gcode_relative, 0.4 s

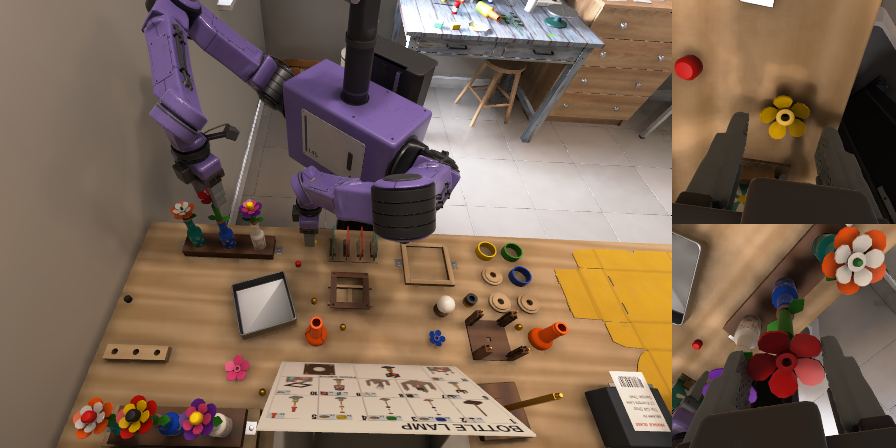R 414 -122 247, 0 0 -100, 5 -100 0, 54. L 244 32 45, 0 0 -100, -78 -62 0, 52. Base. Camera 625 390 833, -47 -34 -81, -64 77 5

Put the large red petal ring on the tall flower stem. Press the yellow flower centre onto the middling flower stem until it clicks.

T1 G91 G1 X0.2 Y0.1 Z-19.9 A0.0 B0.0 C0.0 S52.5
T2 G91 G1 X0.5 Y-0.9 Z-18.2 A0.1 B0.0 C0.3 S51.8
